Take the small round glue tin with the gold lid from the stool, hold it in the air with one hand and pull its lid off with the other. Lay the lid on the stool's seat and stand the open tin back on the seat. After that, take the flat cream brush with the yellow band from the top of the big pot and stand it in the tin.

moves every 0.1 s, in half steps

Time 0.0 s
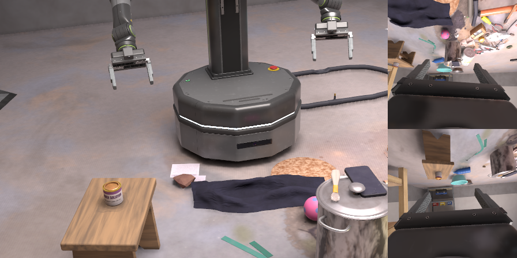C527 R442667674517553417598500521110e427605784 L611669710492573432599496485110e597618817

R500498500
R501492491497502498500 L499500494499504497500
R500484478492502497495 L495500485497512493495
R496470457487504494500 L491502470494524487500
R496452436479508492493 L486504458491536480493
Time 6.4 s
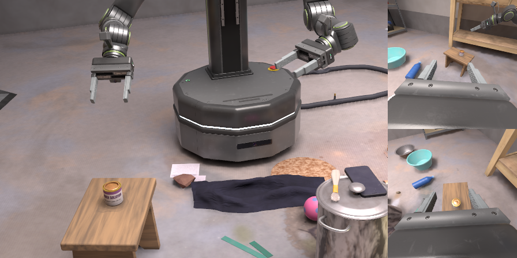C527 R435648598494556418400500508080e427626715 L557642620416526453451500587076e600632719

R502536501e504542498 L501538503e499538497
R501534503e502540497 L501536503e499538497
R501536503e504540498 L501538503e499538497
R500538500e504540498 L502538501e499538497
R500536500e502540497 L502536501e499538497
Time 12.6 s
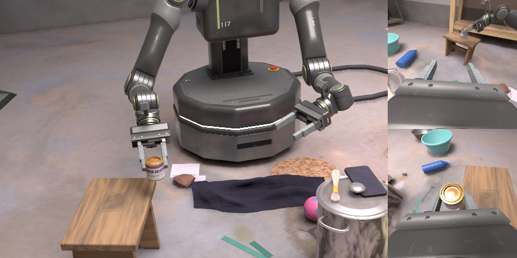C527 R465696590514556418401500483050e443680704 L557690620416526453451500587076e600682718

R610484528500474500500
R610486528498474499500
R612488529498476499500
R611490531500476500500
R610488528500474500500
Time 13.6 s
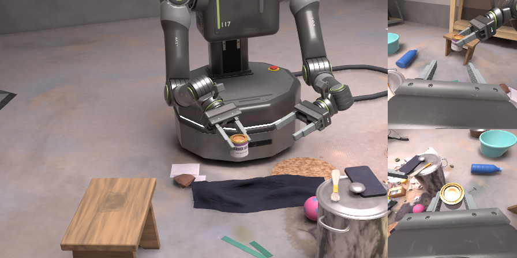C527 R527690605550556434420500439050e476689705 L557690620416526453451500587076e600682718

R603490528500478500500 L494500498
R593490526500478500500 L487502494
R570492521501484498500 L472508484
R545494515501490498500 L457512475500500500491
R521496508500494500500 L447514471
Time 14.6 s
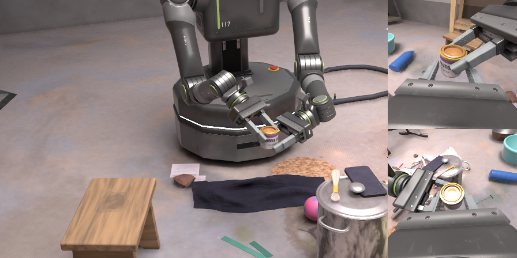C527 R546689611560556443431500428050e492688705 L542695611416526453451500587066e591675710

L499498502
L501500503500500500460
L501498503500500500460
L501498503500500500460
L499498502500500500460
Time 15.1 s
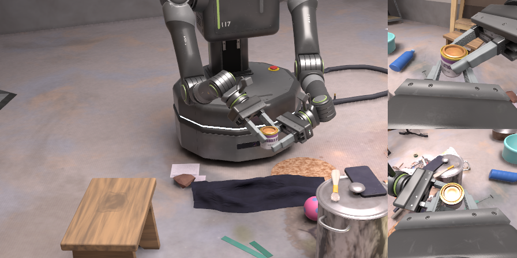C527 R546689611560556443431500428050e491688705 L542695611416526452451500587049e591675710

L498498503500502500460
L499498502500500500490
L499498502500500500490
L499498502500500500490
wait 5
R503498499498500499510
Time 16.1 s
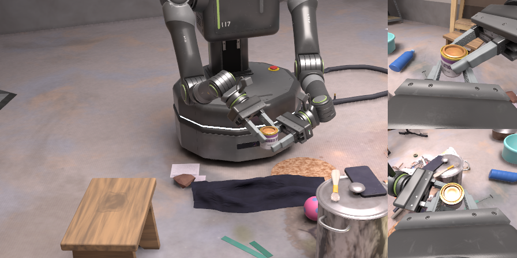C527 R546689611560556443431500428050e491688705 L542695611416526452451500587049e591675710

R503498499498500499508
hold
hold
L498496503
hold
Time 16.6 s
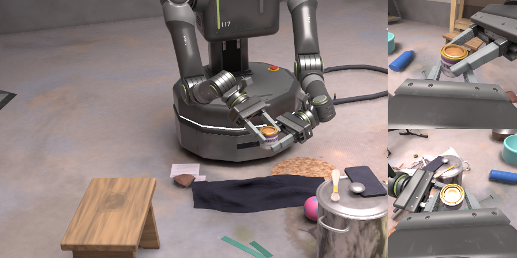C527 R546689611560556443431500428058e492688705 L542695611416527453451500587049e591675710

R499494502
R498486503502500501500
R496476502
R497466501502500504500
R498466503
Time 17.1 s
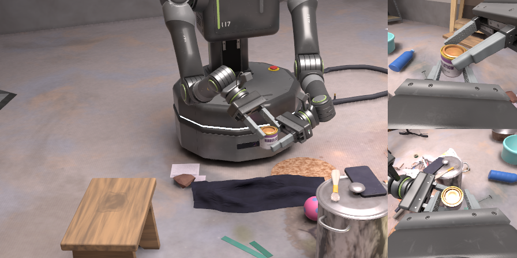C527 R546684611559557443431500428058e491686703 L542695611416527453451500587049e591675710

R499472502501500503500
R499482502
hold
hold
R500498500500500500490
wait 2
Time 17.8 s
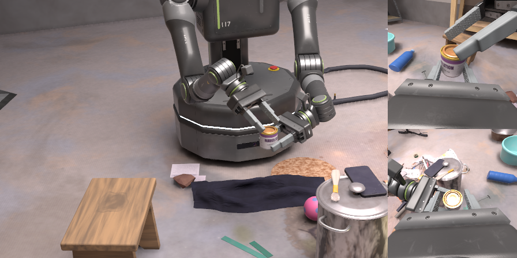C527 R546680611558558444431500428058e492685701 L542695611416527453451500587049e591675710

hold
hold
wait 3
R501500503
R500502504
R500502504
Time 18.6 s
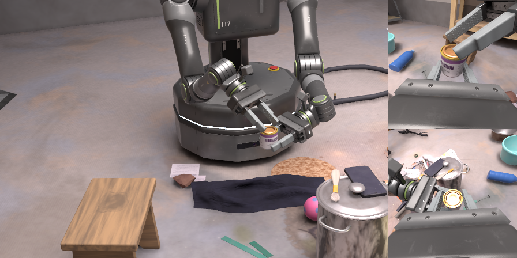C527 R546680611558558444431500428048e492685701 L542695611416527453451500587049e591675710

R498504503
R499506502
R500506500
R502506501
R501508503
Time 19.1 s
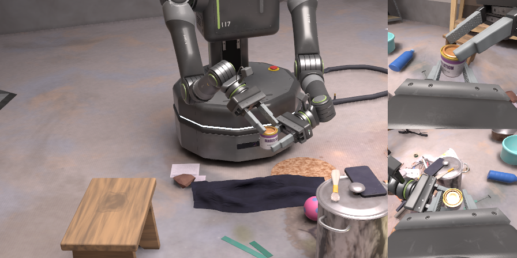C527 R546682611559558443431500428048e492686702 L542696611416527453451500587049e591675710

R500498500500500500500 L499498502
hold
hold
R501498503 L502498501
hold
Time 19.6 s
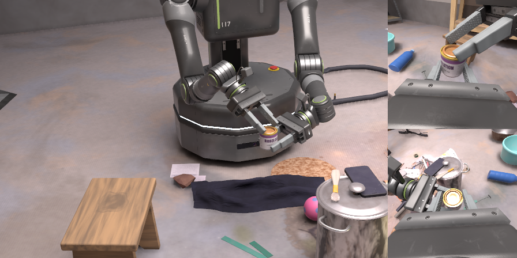C527 R546682611559558444431500428048e492686702 L542696611416526453451500587049e591675710

hold
R499502502502500501500 L501498503
R499504502502500501460
R500504500500500500460
R500502500500500500460
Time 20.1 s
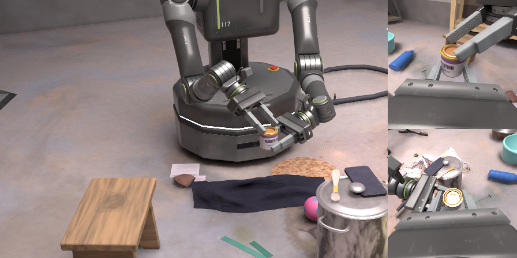C527 R546682612559558444431500428048e492686702 L542696611416527453451500587049e591675710

hold
R499500502499500502460
R499502502499500502490
R499502502502500501490
R499502502502500501490
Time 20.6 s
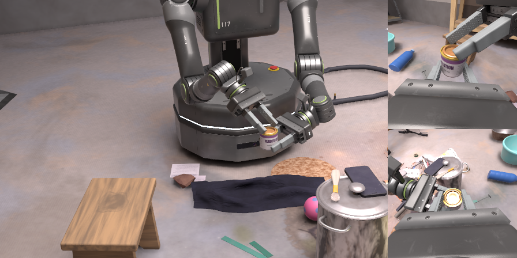C527 R545682612559558444431500428043e492686702 L542696611416527453451500587049e591675710

hold
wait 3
R499498502
R499492502
R499488502
R502482501
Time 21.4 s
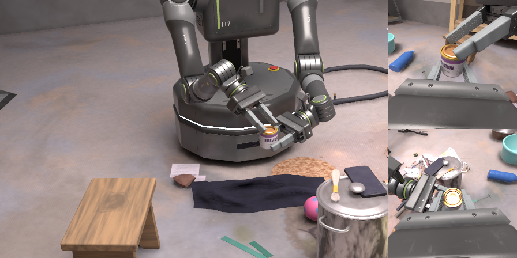C527 R545681611558559444431500428043e492685701 L542695611416526453451500587049e591675710

R502478501
R501472503
R499474502
R500478500
R500486500
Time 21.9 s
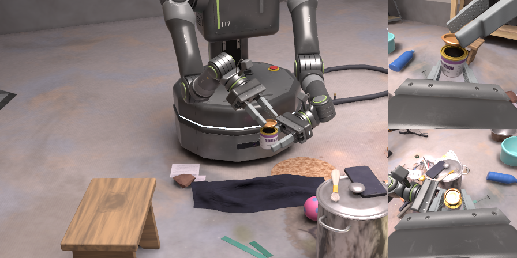C527 R545676612558559444431500428043e492683699 L542695611416526452451500587049e591675710

hold
hold
R485498505500504500500
R464498508500508500500
R438502512500514500500
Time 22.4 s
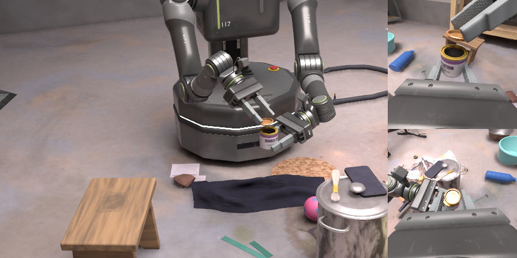C527 R542675612557559442429500430043e489684700 L542696611416526453451500587049e591675710

R416506513500518500500
R404516505500520500500
R401526496500522500500
R400532489499522502500
R401534484499522502500
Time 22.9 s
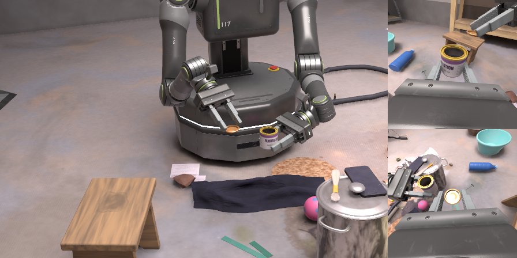C527 R516681612544559433416500445043e470689706 L542696611416527453451500587049e591675710

R401536484500522500500
R401538484500522500500
R399538483500522500500
R401536484500522500500
R401536484499522502500
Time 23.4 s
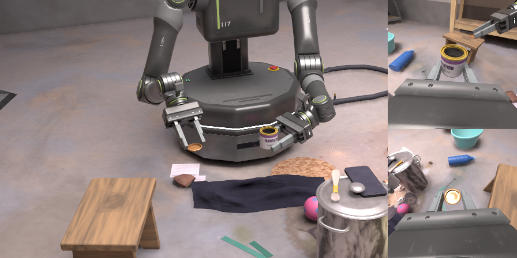C527 R488692608530559425407500464043e450688712 L542696611416527453451500587049e591675710

R401536484499524502500
R400536486500524500500
R400536486500522500500
R404538486500520500500
R412538486499520502500
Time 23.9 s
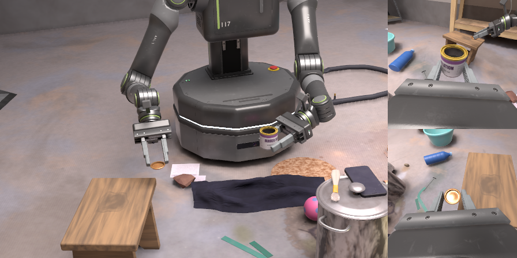C527 R460702603513559421401500484043e437684717 L542696611416527453451500587049e591675710

R430542491499516502500
R451544495500512500500
R475538498
R493532500
R502520501
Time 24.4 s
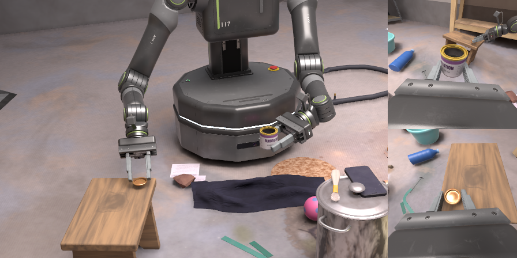C527 R448713602506559420400500493043e436684718 L542696611416527453451500587049e591675710

R502508501
hold
R500498500
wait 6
R502496501
hold
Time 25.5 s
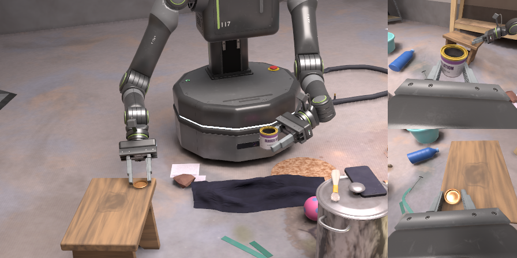C527 R449715601506559420400500493043e436684718 L542696611416527453451500587049e591675710

hold
R500498500
R500498500500500500517
hold
hold
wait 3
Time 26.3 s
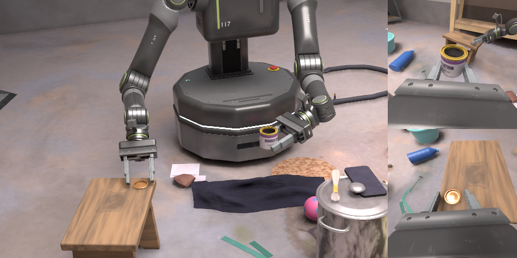C527 R449716601506559420400500493060e436684718 L542696611416527453451500587049e591675710

R502490501499500502503
R502478504
R513466509500498500500
R535456513500492500500
R560454514500486500500
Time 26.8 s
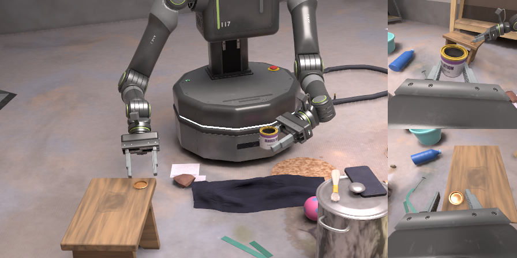C527 R452709603508559420400500490063e435684719 L542696611416527453451500587049e591675710

R584458518500480500500
R597462519498476499503
R604464519498476499500
R604464519498476499500
R603464521498474499500
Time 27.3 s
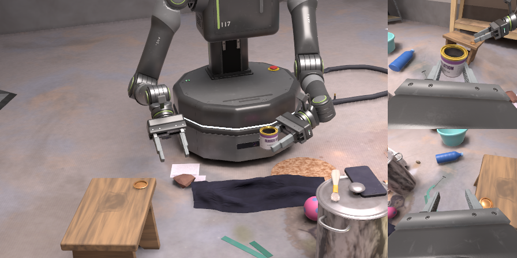C527 R478699608525558423405500470063e445688717 L542696611416527453451500587049e591675710

R603464521498474499500
R603464521498474499500
R603464521500474500500
R603464521500476500500
R604464524498476499500
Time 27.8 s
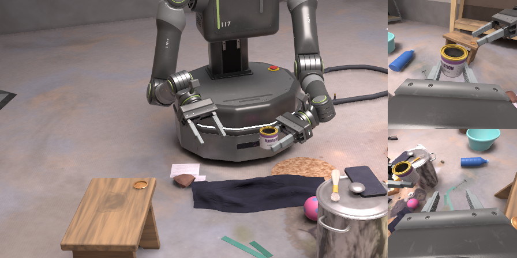C527 R507689613543558430415500448066e462691713 L542696611416527453451500587049e591675710

R602464522498474499500
R600468519500476500500
R598472518500478500500
R590484508498480499500
R577504490499486497500
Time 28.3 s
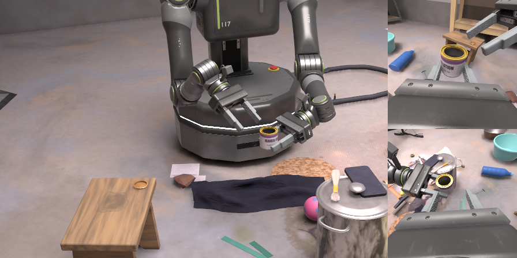C527 R534682618557557441428499430066e483690708 L542696611416527452451500587049e591675710

R560520477501492498500
R545526470500498500500
R532524473
R518518483
R510508492
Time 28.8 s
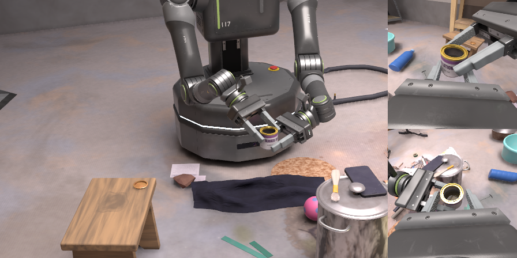C527 R546689611559557443431500428066e491688705 L542696611416527452451500587049e591675710

hold
R500498500
R497498501500500500460
R499498502500500500460
R500498500500500500460
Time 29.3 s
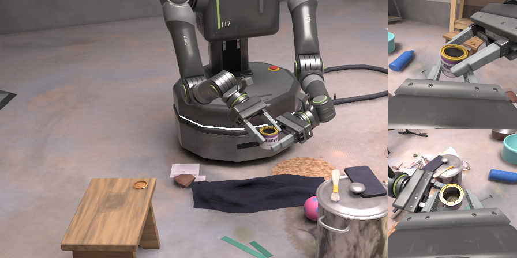C527 R546689611559556443430500428066e492687705 L542696611416527453451500587049e591675710

hold
hold
R501500503500500500460
R499500502499500502490
R499500502499500502490
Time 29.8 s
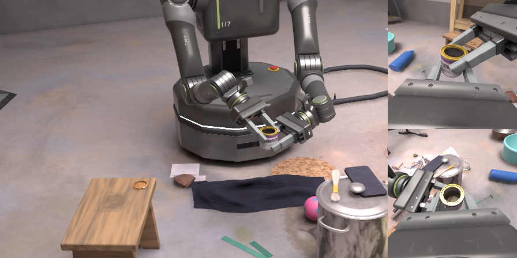C527 R546689611559556443431500428050e492687705 L542696611416526452451500587049e591675710

R500498500500500500490
hold
hold
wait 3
L501498503500500500517
hold
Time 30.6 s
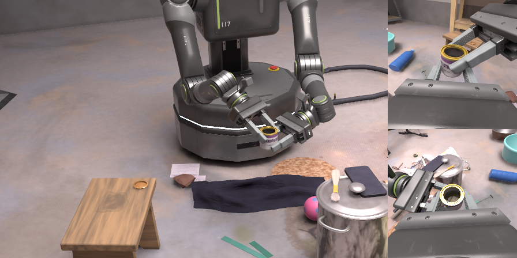C527 R546689611560556443431500428050e492687705 L542696611416527452451500587049e591675710

hold
R499498502
hold
hold
L507496504
